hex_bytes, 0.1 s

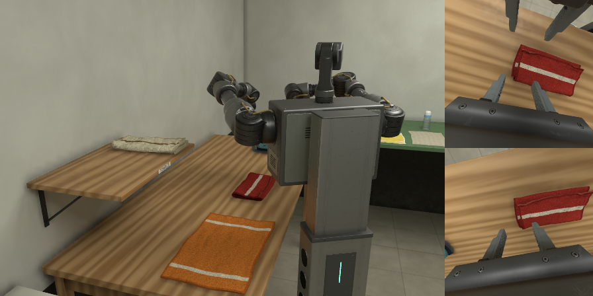R 259 587 1822, -24 97 5, -29 -2 -96, 55. L 159 587 1852, 22 97 -9, -28 -2 -96, 55. Base. Camera 765, -1 31 95, 100 2 0

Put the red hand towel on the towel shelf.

81F8178D87C87F584A80A7AD7FE8CA7AC805827801800800800
